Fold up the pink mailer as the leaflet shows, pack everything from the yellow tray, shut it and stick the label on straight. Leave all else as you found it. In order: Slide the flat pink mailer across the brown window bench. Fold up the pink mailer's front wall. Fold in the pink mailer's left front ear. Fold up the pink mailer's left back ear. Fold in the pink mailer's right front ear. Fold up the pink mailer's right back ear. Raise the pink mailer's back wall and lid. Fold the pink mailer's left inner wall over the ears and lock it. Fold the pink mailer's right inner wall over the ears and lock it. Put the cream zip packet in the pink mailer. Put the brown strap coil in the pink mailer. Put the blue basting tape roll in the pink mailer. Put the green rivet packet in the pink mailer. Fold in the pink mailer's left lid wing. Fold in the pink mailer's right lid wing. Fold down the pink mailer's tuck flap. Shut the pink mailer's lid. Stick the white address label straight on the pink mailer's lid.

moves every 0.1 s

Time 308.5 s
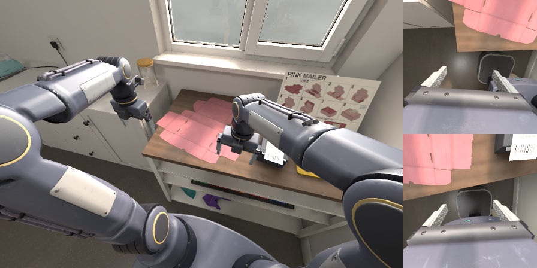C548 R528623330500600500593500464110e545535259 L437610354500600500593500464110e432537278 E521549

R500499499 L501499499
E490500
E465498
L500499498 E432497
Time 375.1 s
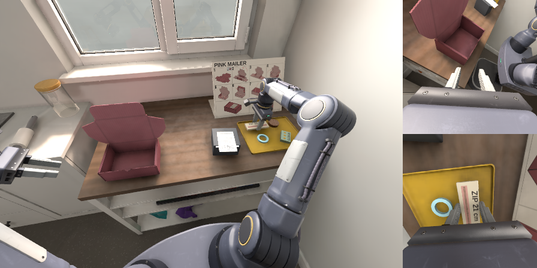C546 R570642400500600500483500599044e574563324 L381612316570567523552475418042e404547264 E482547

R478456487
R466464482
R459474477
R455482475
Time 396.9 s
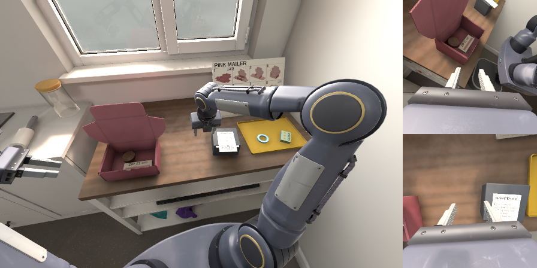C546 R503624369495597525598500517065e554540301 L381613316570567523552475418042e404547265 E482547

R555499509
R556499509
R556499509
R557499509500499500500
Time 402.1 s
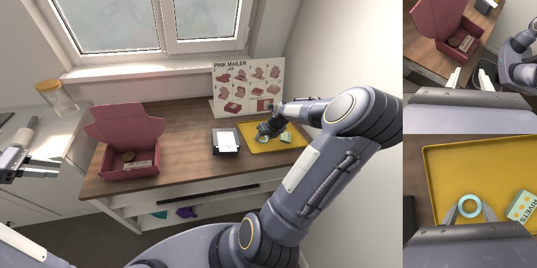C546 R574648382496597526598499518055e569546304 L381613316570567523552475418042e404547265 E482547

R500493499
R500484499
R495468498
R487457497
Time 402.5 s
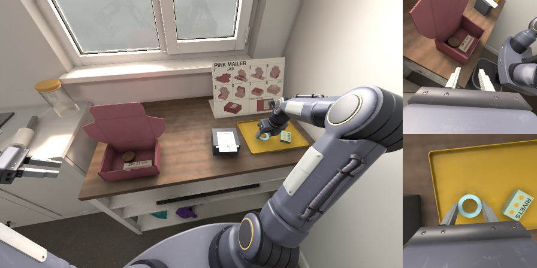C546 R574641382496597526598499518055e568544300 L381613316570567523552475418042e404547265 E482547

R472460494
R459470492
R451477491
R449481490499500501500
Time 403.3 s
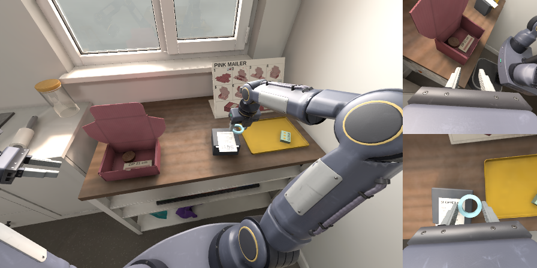C546 R535624375496597525598500518055e563539292 L381613316570567523552475418042e404547265 E482547

R446500490
R447500490500501501500
R447501490
R447501489
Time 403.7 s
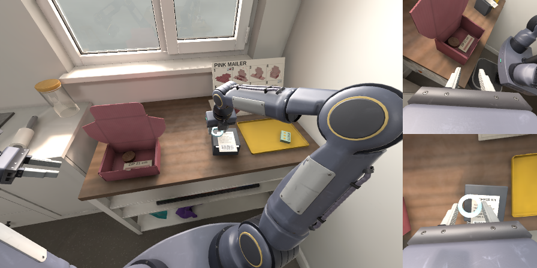C546 R511625371496597525599500517055e558539297 L381613316570567524552475418042e404547265 E482547

R447500490500500500500
R448500490e478505520
R447501489
R448500490
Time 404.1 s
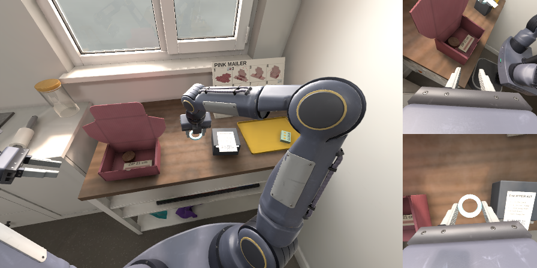C546 R488625366496597525599500517055e548541305 L381612316570567524552475418042e404547265 E482547

R448500490
R447500490
R447501490
R448502491
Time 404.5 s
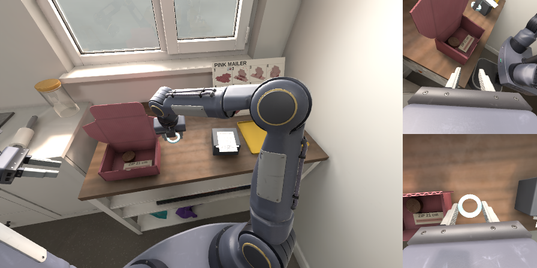C546 R464625362496597525599499517055e532544311 L382612316570567524552475418042e404547265 E482547

R448504491500501500500
R448505491
R448505491
R451504491
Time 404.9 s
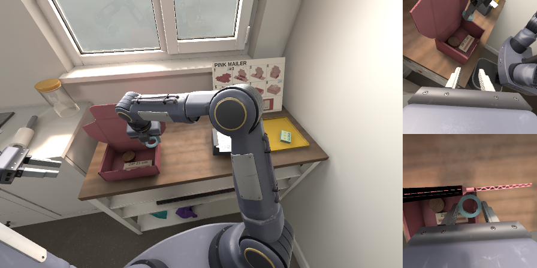C546 R441627358497597525599499516055e513550314 L382612316570567524552475418042e404547265 E482547

R470502494
R491500498
hold
hold
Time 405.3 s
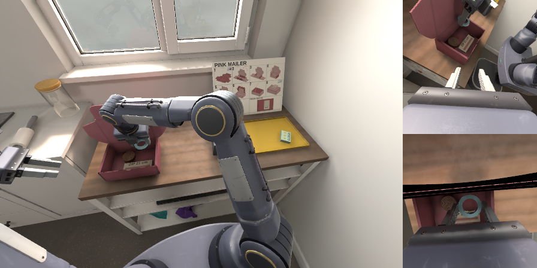C546 R433628357497597525599499516055e507553314 L382612316570567524552475418042e404547264 E482547

hold
hold
R503499500
hold
hold
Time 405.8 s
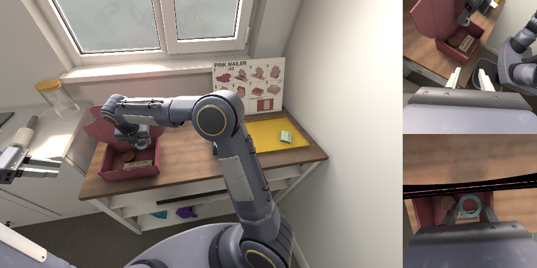C546 R434628357497597525599499516055e507553314 L382612316570567524552475418042e404547265 E482547

hold
R501517499e499505506
R501534499
R501542500
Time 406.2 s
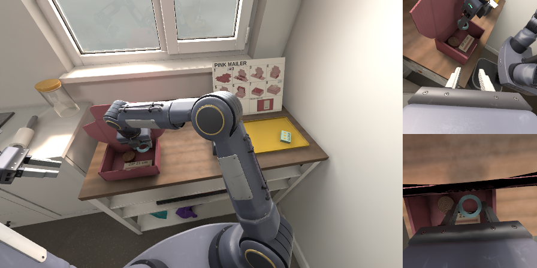C546 R434635357497597525599499516055e506555316 L382613316570567524552475418042e404547265 E482547

R501538499
R502528499
R501516499
R501505500
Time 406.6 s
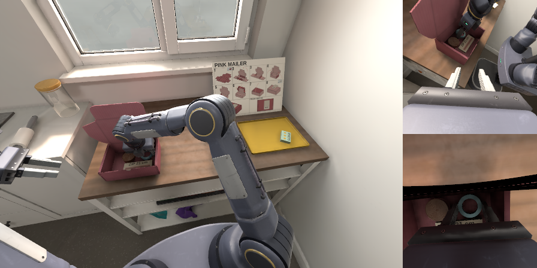C546 R434648356496597525599499516055e503558318 L382613316570567524552475418042e404547265 E482547

hold
hold
hold
R501499499500500501511
hold
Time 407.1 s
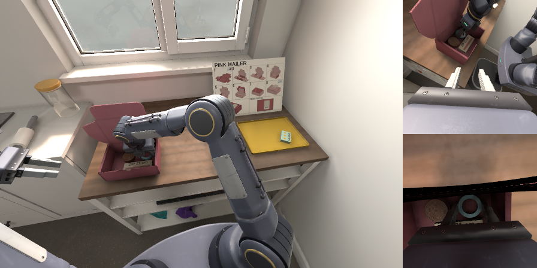C546 R434648356496597525599500516055e503558318 L382613316570567524552475418042e404547265 E482547

hold
hold
hold
hold
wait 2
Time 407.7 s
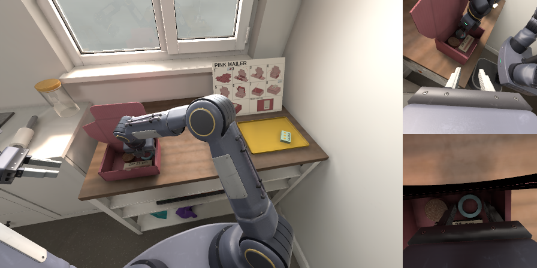C546 R434648356496597525599500516066e503558318 L382613316570567524552475418042e404547265 E482547

R501488500
R501474500
R501459499
R504453499
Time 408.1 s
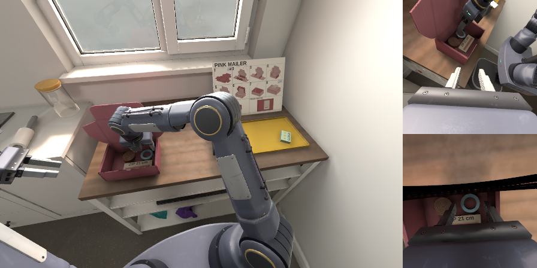C546 R434636357496597525599500516066e506555317 L382613316570567524552475418042e404547265 E482547

R519457502500501500500
R536472504499502500500
R549485506499503500500e540484498
R554494505499503500500
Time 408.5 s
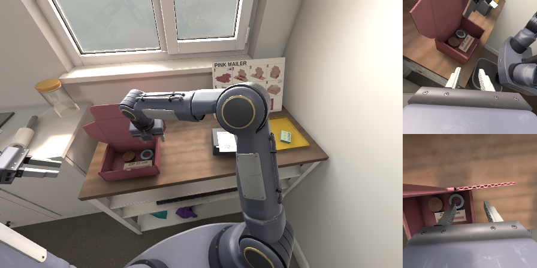C546 R450625359496597524599501513066e519548314 L382613316570567523552475418042e404547265 E482547

R555498504498503500500
R556498503498504500500
R556498503497505500500
R555499504497506500500
